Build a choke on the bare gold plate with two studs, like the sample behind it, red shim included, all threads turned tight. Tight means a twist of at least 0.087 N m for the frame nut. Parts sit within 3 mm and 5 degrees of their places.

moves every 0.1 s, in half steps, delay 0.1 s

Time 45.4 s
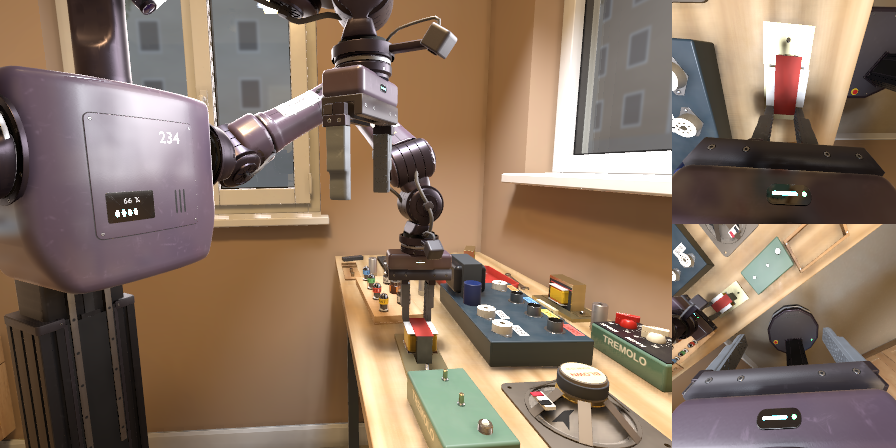C509 R508508357500600500454500411110e425425335 L536571412499600500400499503029e505457464

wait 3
L498500500500500500540
L498500500500500500540
L498500500500500500540
L498500500500500500540
L498500500500500500540
L498500500500498500540
L498498499500498500540
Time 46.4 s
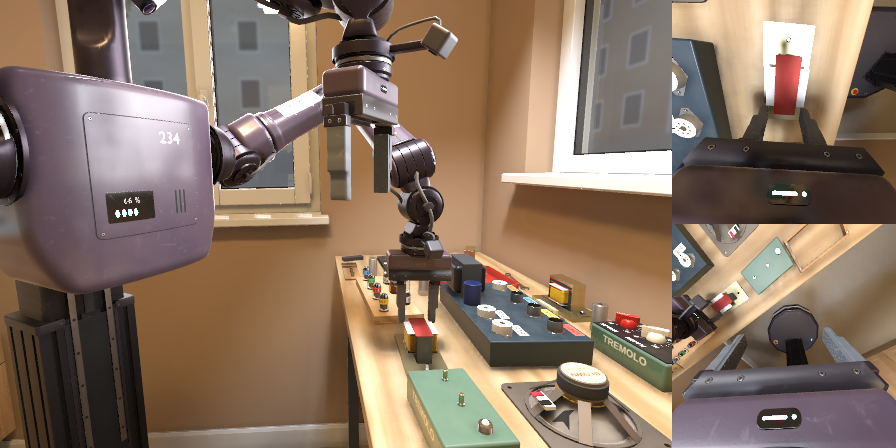C509 R508508357500600500454500411110e425425335 L536572412499600500400499503059e505457464

hold
hold
hold
L497484503
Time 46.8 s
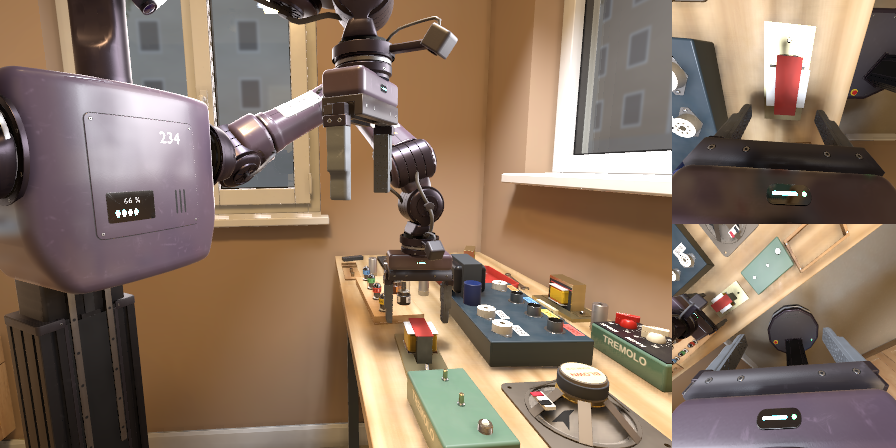C509 R508508357500600500454500411110e425425335 L536572412498600500400498502092e505457464

L496458507502500500500
L492438527502498500500
L487428563502496500500
L483436595502494500500
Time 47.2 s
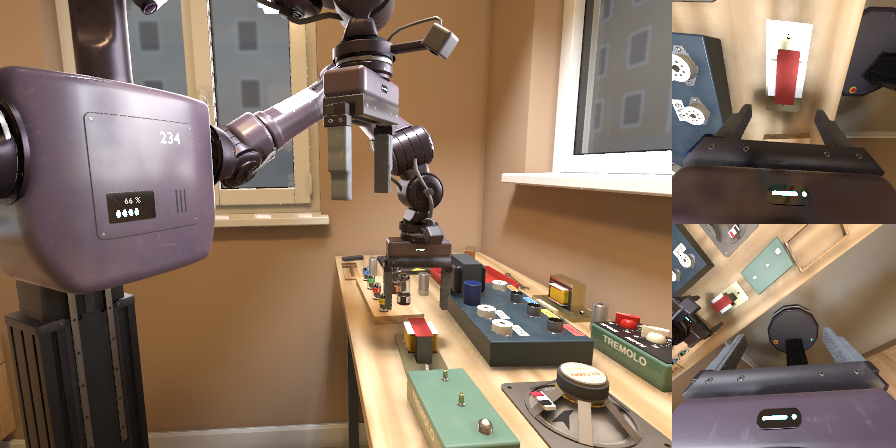C509 R508508357500600500454500411110e425425335 L535562417499600501400499501092e497453473

L482456614504494501500
L480474623507494502500
L480484623506494500500
L480492623504494501500e431506551
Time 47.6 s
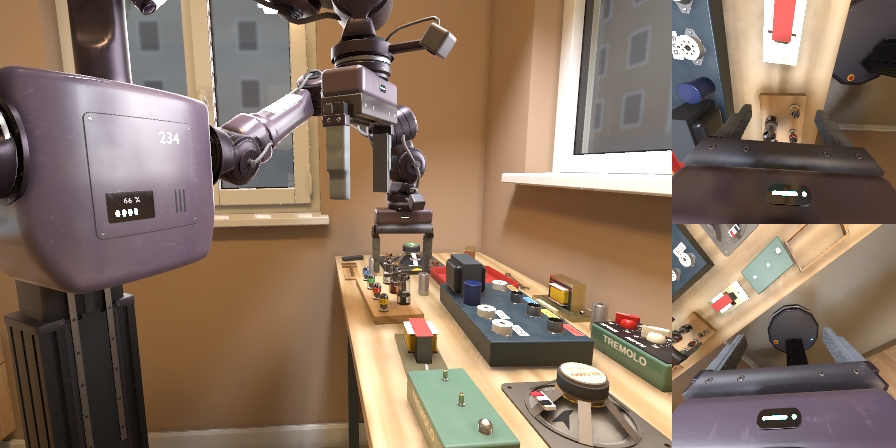C509 R508508358500600500454500411110e425425335 L531554442498600503400498497092e482456491

L477496626507492502500e430478526
L477498628506492500500e435470513
L479500627506492500500
L479500627506492500500
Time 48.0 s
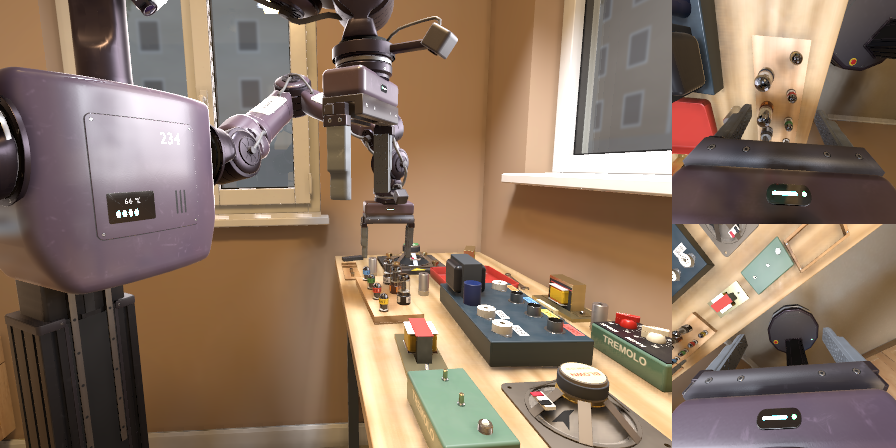C509 R507508357500600500454500411110e425425335 L527553469497600505400498491092e466451496

L479500625506492500500
L480500625506490500500
L480500625506490500500
L480502623506492499500
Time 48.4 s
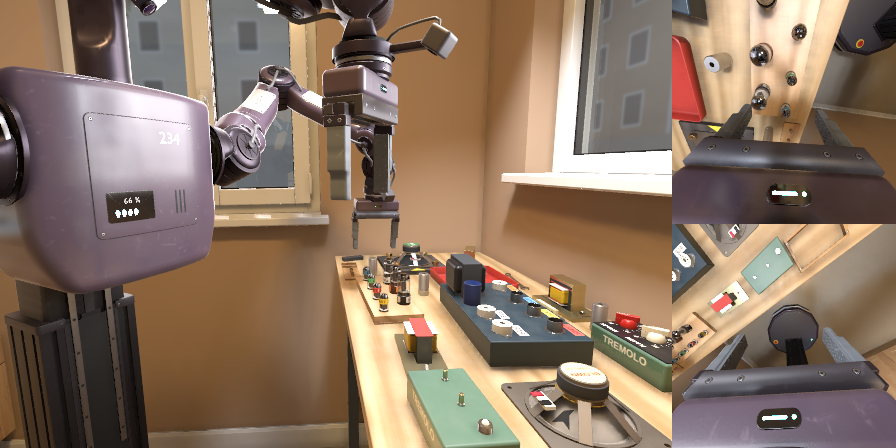C509 R508508357500600500454500411110e425426335 L523554497496599509401497484092e459448495

L480506623506492499500
L480510623506492500500
L482514622506492500500
L484518622506492499500
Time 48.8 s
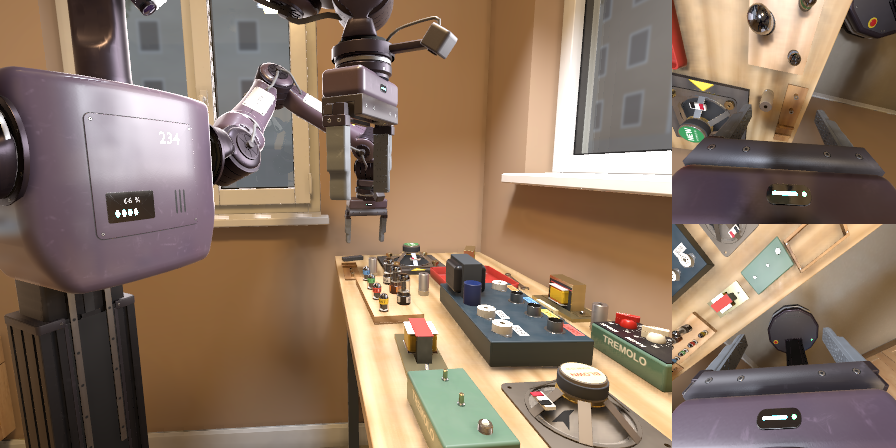C509 R507508357500600500454500411110e425426335 L519556525495599513402498478092e459449496

L482524622506494499500
L483530618506494499500
L486536615504492499500
L488544615504494501500e562558509
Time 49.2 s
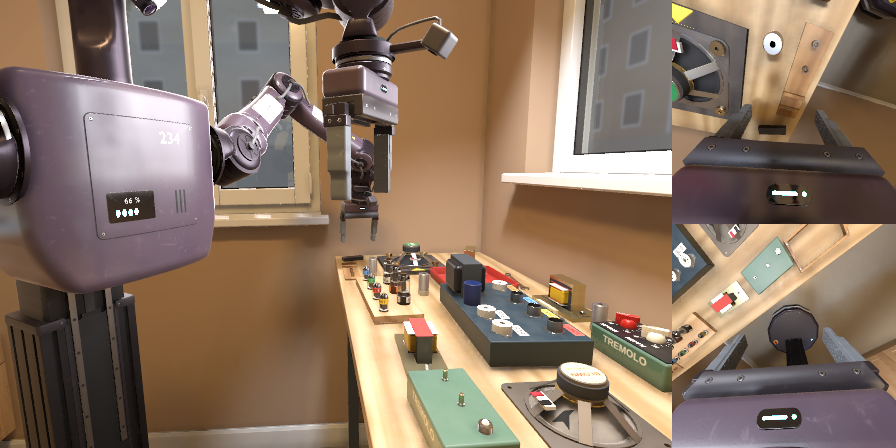C509 R508508357500600500454500411110e425425335 L515562551495599516404499473092e466457500

L490552612504494499500e569568505
L491552593504496499500e554576509
L492548566504498499500e534574512
L495538536
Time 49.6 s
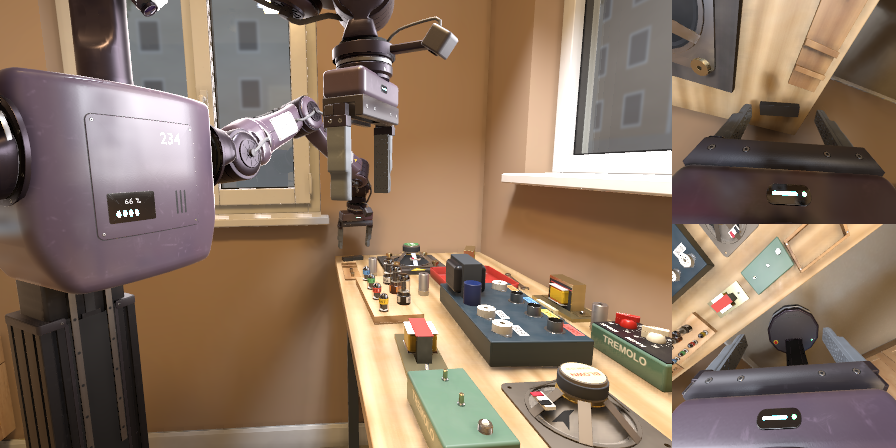C509 R508508358500600500454500411110e425426335 L514573574494598517405499470092e477472501

L495526514
L497512503
hold
hold
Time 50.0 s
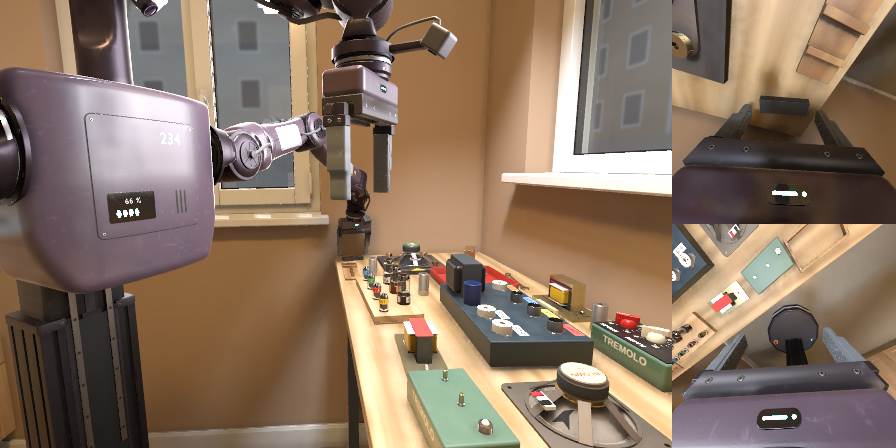C509 R508508357500600500454500411110e425426335 L513578578494598518405500469092e478476502

hold
hold
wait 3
L498512499500498500500
L496526501
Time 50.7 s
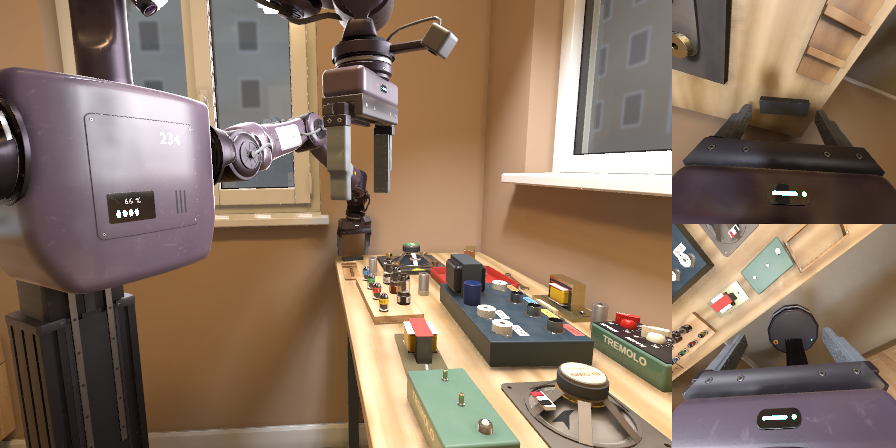C509 R508508357500600500454500411110e425426335 L513579578494598518405500469092e478477502

L494526501
L496514501
L496504499
L496498499
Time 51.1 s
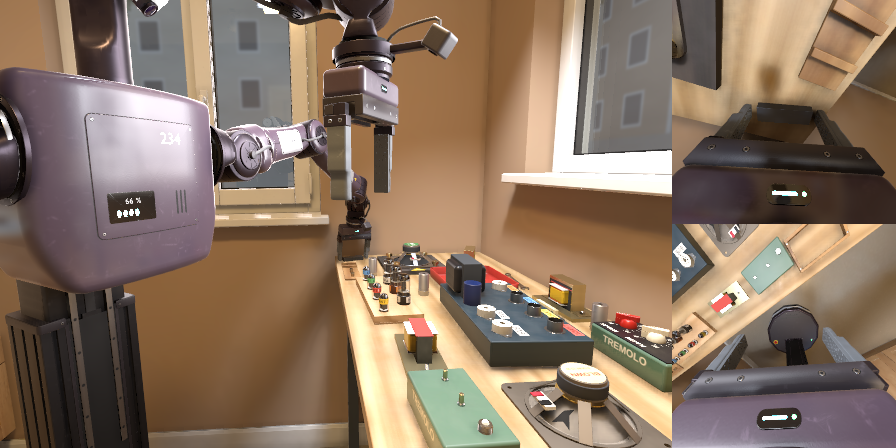C509 R508508358500600500454500411110e425426335 L513584578494598518405500468092e479480503

hold
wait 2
L498498499500500500460
L498498499500500500460
L496498499500500498460
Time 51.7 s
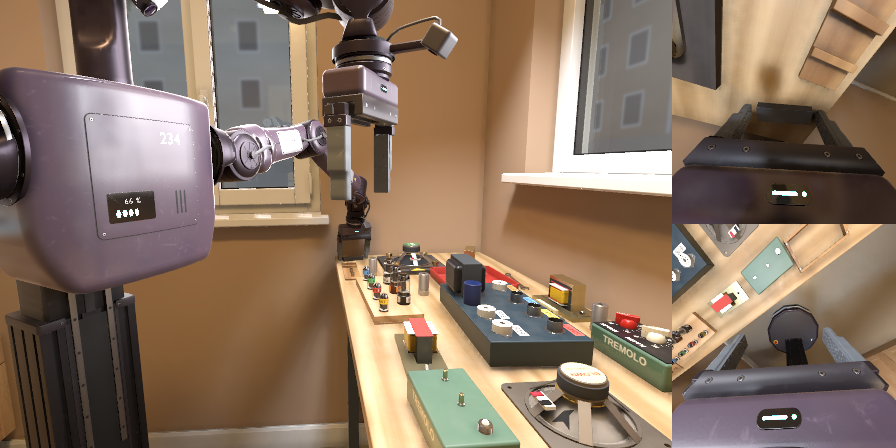C509 R508508357500600500454500411110e425426335 L513583578494598518405500468092e479481503

hold
L495496497500500500460
L497496497500500500460
L498496499500500500490
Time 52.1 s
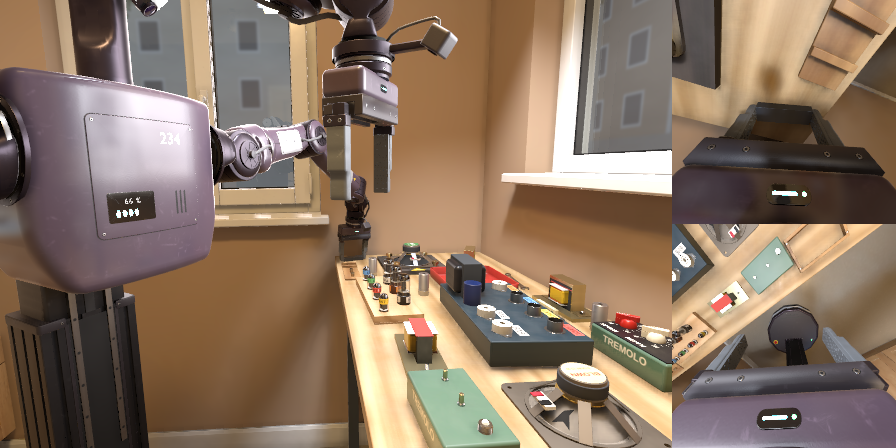C509 R508508358500600500454500411110e425426335 L513584578494598518405500468076e479480503

L498496499502500500490
L498486490502498500490
L496464478500496500500
L499442455498494499500
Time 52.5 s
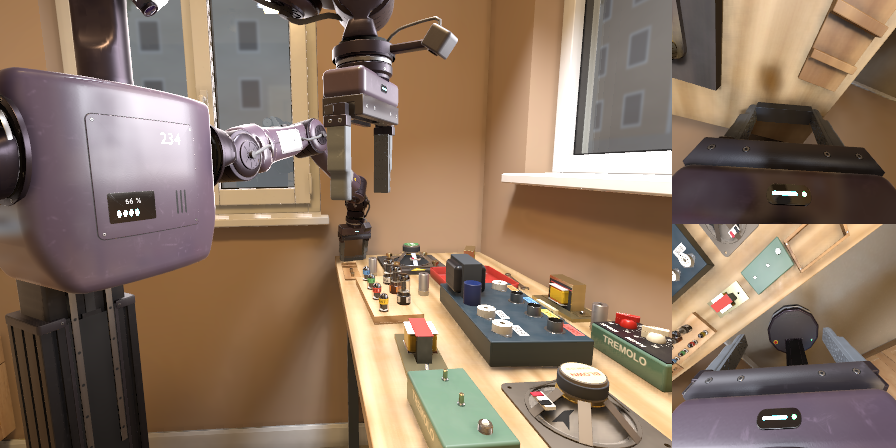C509 R508508358500600500454500411110e425426335 L513582577494598518405500467075e478476502

L501428425498488499500
L502424404498482499500
L504428396498480500500e470422473
L507438391498480500500
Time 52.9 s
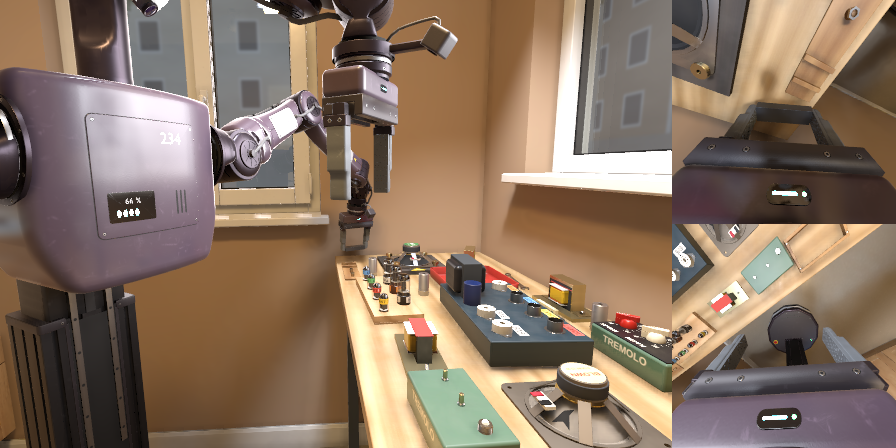C509 R508508357500600500454500411110e425425335 L514567560493598517409501458075e472456497

L510446386498478499500
L509454382498476499500
L510460380498474499500
L512470377498474500500
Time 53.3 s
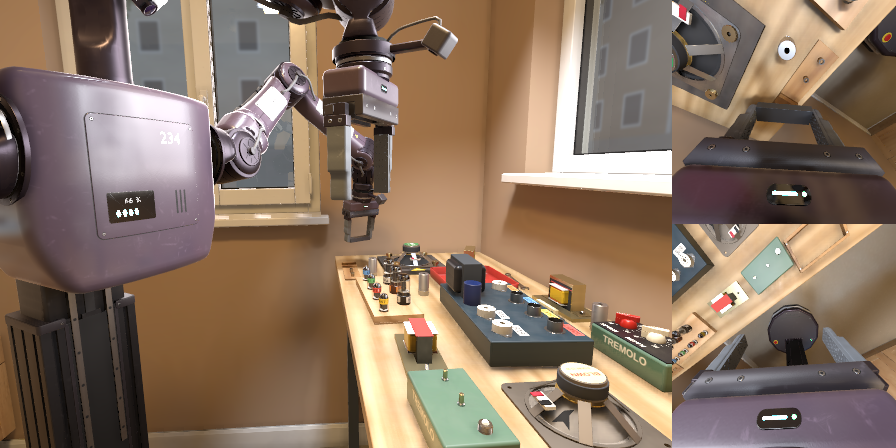C509 R508508357500600500454500411110e425425335 L517556535491599515418501443075e465445491

L513476375498474500500
L515484374496472499500
L515490374498472499500
L515494374498472500500
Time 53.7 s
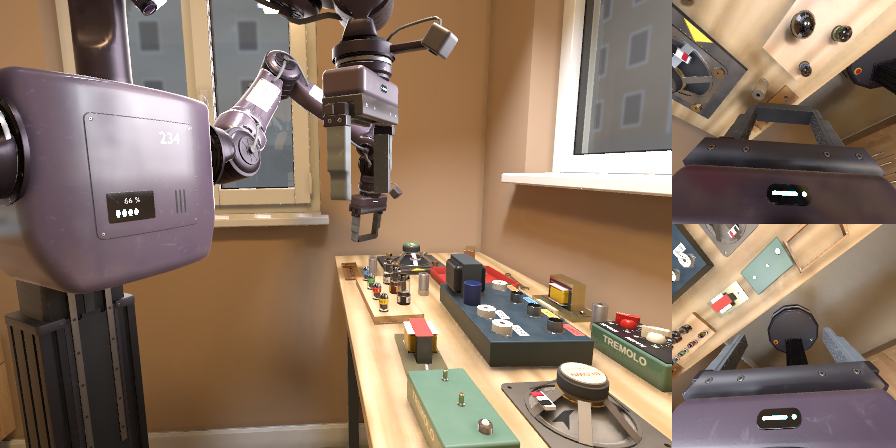C509 R508508357500600500454500411110e425425335 L520552509489599511431501428075e463442489

L515496374498470500500
L515498374498470500500
L513498375498472500500
L514498377498472500500
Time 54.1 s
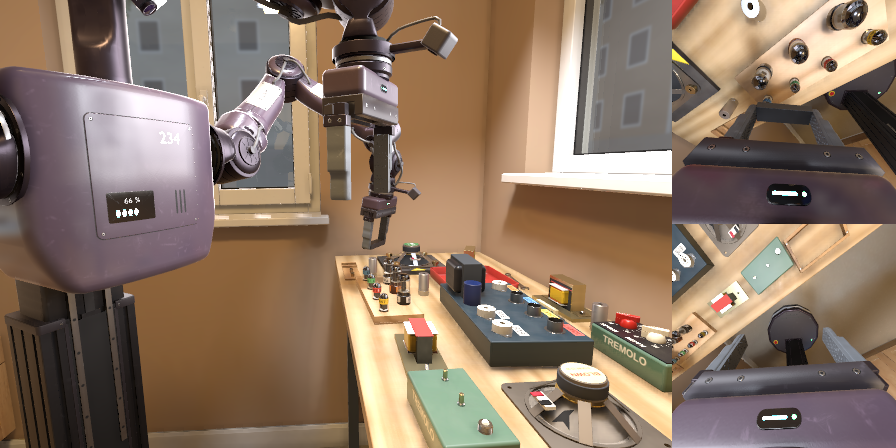C509 R508508357500600500454500411110e425425335 L524552481487599508449500414075e470446490

L514498377498472500500
L516498376500474502500
L516498376500474502500
L515500374498474500500
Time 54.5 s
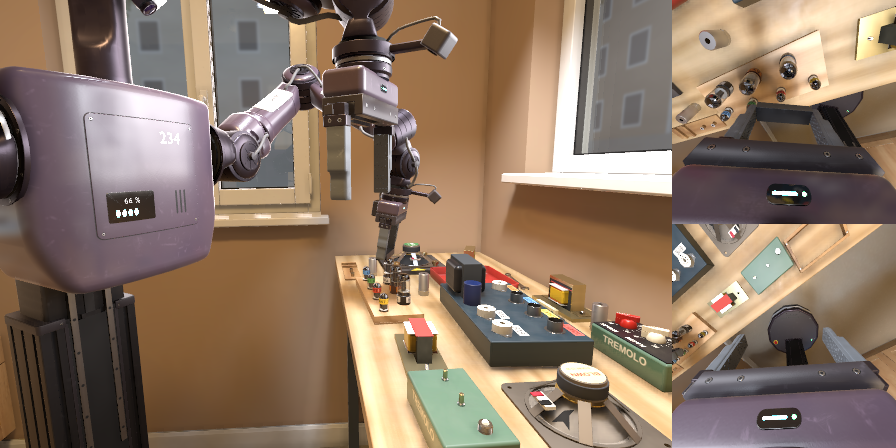C509 R508508358500600500454500411110e425425335 L528552454484599506467500406075e484451485

L515500374498476500500
L516502376500478500500
L516508376500478500500
L516518376498480500500
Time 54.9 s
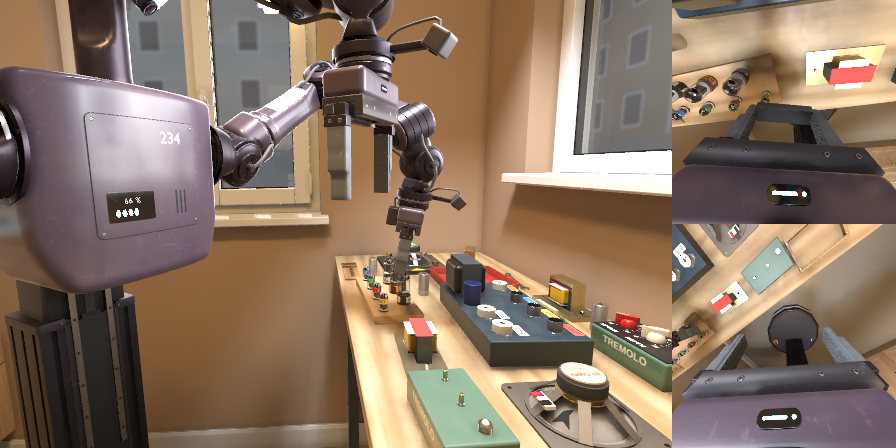C509 R508508357500600500454500411110e425425335 L532553427482598503485501401075e497451471

L517528380498482500500e560530421
L513540406500486500500e553540433
L506550445500490500500
L502544475
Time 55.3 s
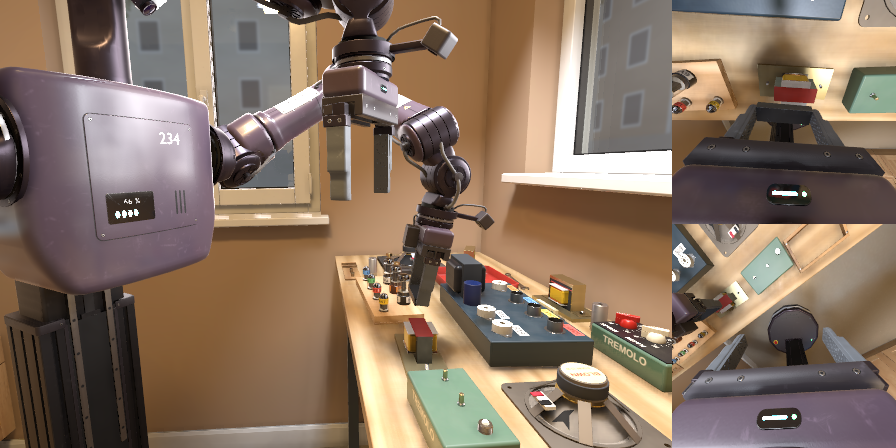C509 R508508357500600500454500411110e425426335 L536563404480598501498501400075e508458457

L500526492498498499500
L500510498
hold
hold
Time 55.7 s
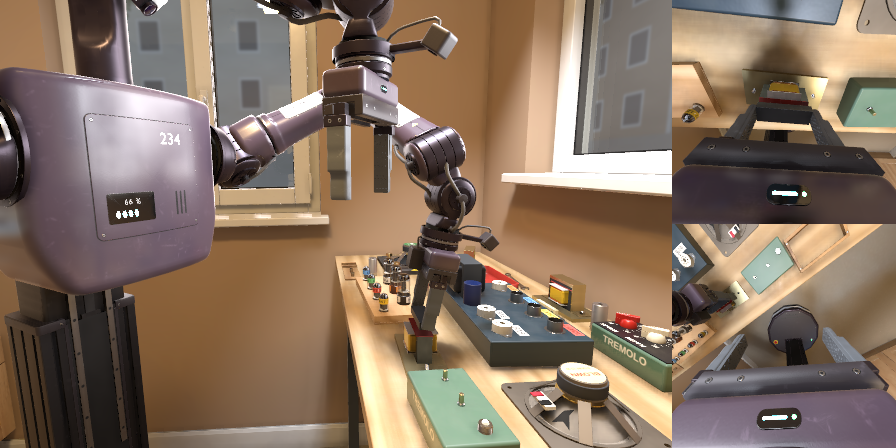C509 R508508358500600500454500411110e425426335 L536567403481598500499500400075e509460456

hold
hold
hold
hold
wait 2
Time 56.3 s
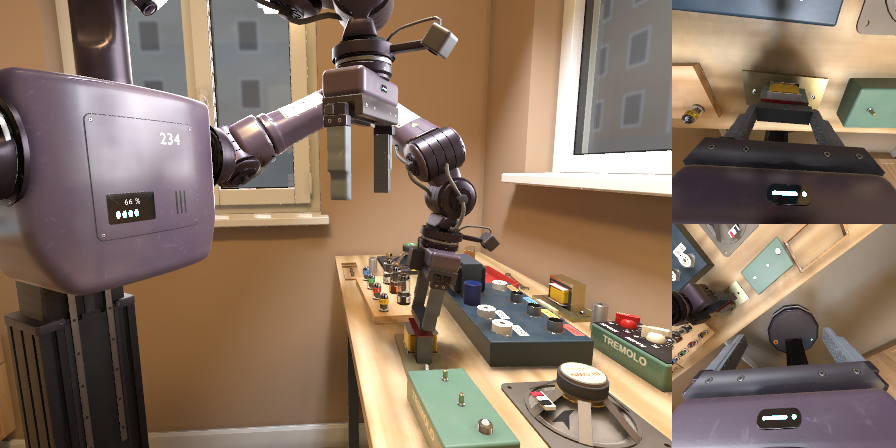C509 R508508357500600500454500411110e425426335 L536567403481598500499500400075e509460456

L494506501500500502500
L492512502499500504500
L494512501
L496506501
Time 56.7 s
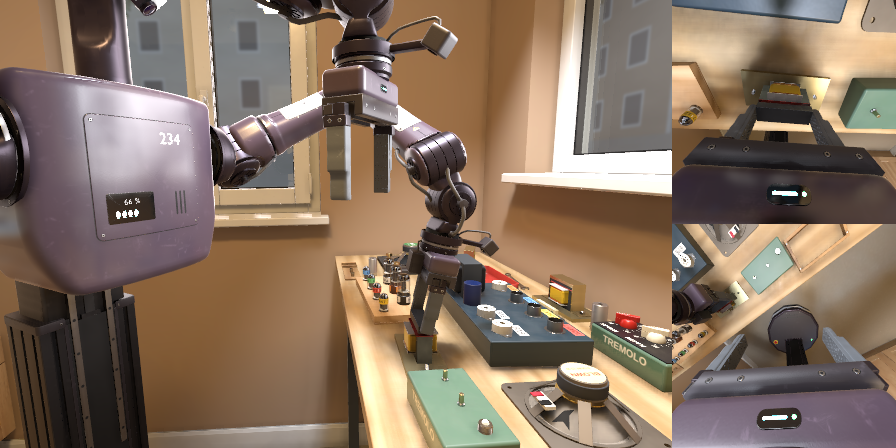C509 R508508357500600500454500411110e425426335 L536569403479598499499499400075e510461456

hold
L496500499
hold
hold
hold
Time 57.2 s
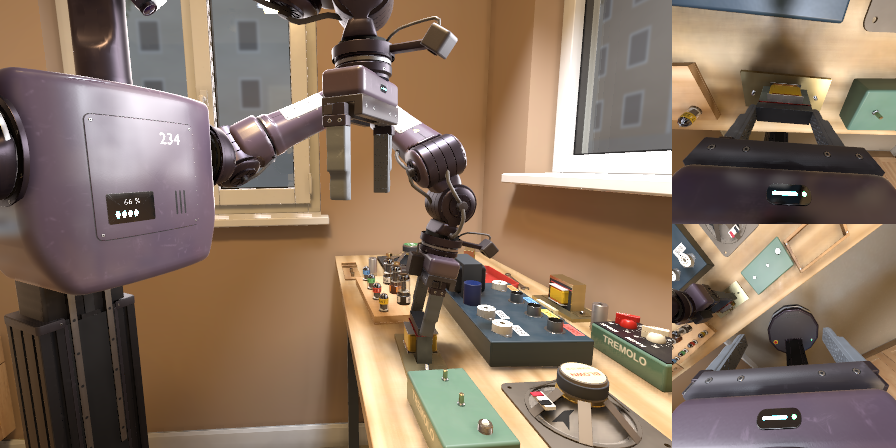C509 R508508357500600500454500411110e425426335 L536569403479598500499500400075e510461455

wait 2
L496500499499498502521
hold
L496500499500500500500
hold
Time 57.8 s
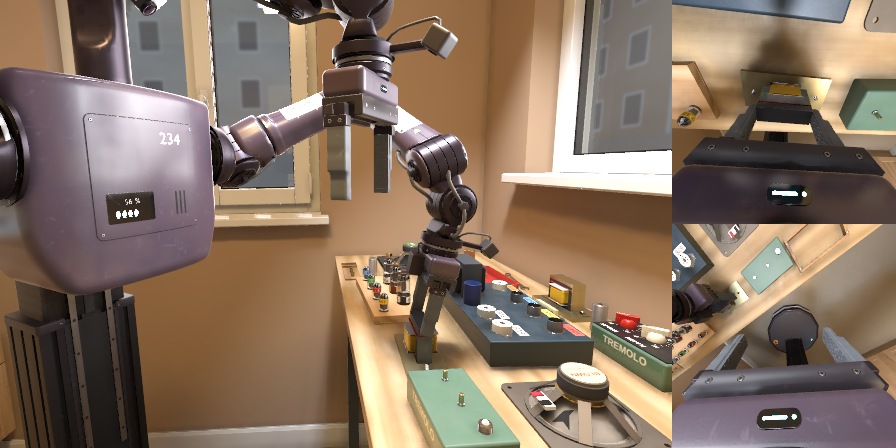C509 R508508357500600500454500411110e425426335 L535569403479598500499500400075e510461455

hold
hold
L498498500
hold
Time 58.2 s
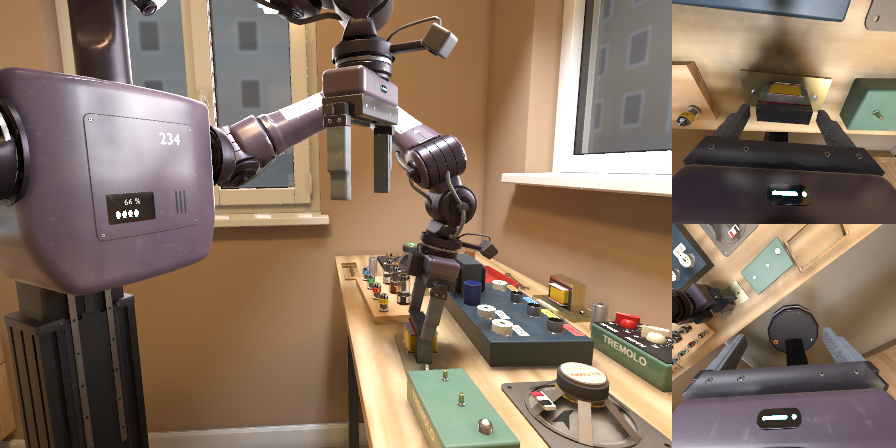C509 R508508357500600500454500411110e425426335 L535570403479598500499500400096e510461455

R487504489500504500500 L500484500
R470516473500514500500 L502456501500500498500
R450530451500528500500 L500424506500500492500
R431542431500542500500e470496431 L494396516500500485500
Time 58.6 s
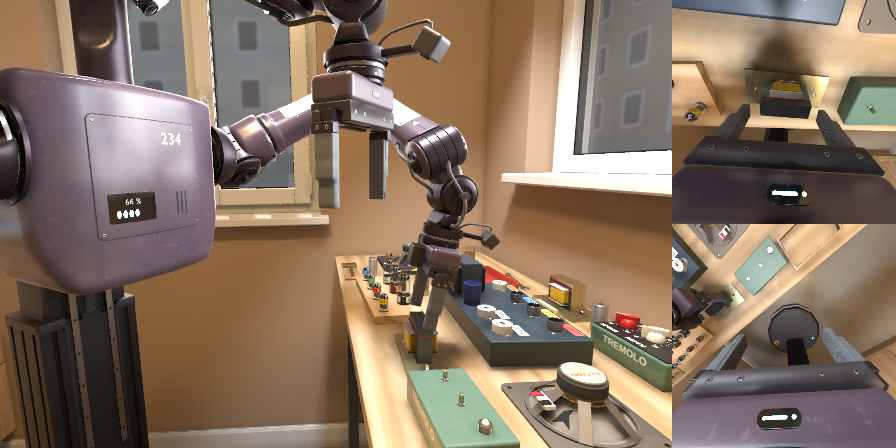C509 R502512352499600500444500417110e422424330 L536561404481598500499499400096e507456458

R420548421500554500500e474508399 L492382525499500482500
R417552420500562500500e479526377 L491378529501500479500
R419554420500566500500e481546369 L492390527501502481500
R419554418500566500500e476564368 L495412520501502487500
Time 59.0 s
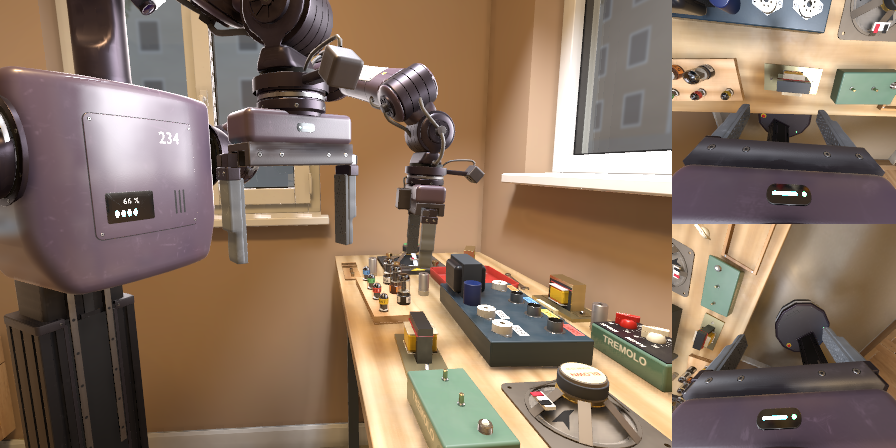C509 R485524334500600501413500450110e415430304 L535535410496600499499499400096e494447469

R421552417499564502500e468578374 L496440516502500493500
R421552417499560502500e455574398 L496466509
R428546428498548500500 L497484503501500498500
R443534447498534500500 L496492501
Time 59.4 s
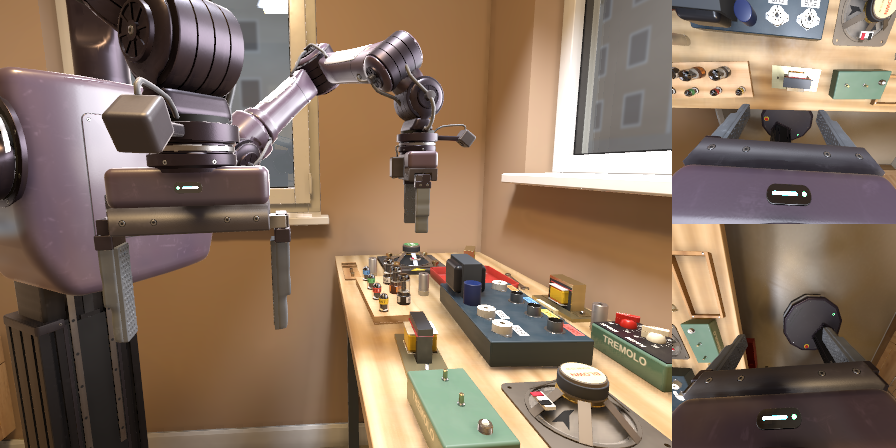C509 R469535316500600500400500492110e404445281 L534526412500600500499500400096e489444472

R462522466500520500500 L497498503500500500500
R479512483500510500500
R490506492
hold
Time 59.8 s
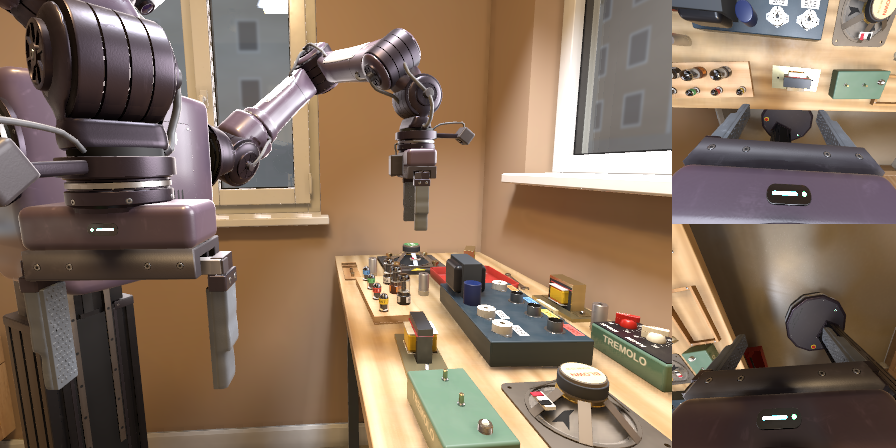C509 R463539311500600501400500502110e399449277 L534526412500600500499500400096e489444472

hold
hold
hold
hold
R498498500500502500500
